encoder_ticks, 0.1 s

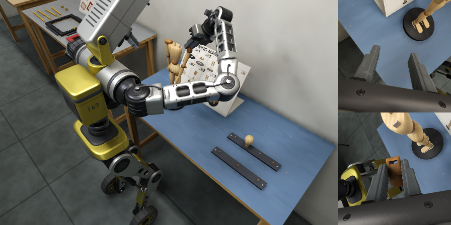R joints 93 37 -64 87 -57 94 -8, 433 -76 425, -19 60 -78, 88 -24 -41, 21. L joints 10 57 16 122 -91 94 -12, 390 301 286, 36 -49 -79, -70 -71 11, 45. Torso joints 417. Base. Camera -257 -738 979, 45 53 -72, 75 -66 -1
3103,2465,1325,3039,1397,3113,1962,21,2156,2700,2235,3432,1018,3119,1906,45,417,0,0,2048

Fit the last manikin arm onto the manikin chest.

3112,2437,1336,3043,1331,3099,1832,0,2039,2669,2307,3416,953,3098,1786,45,417,0,0,2048
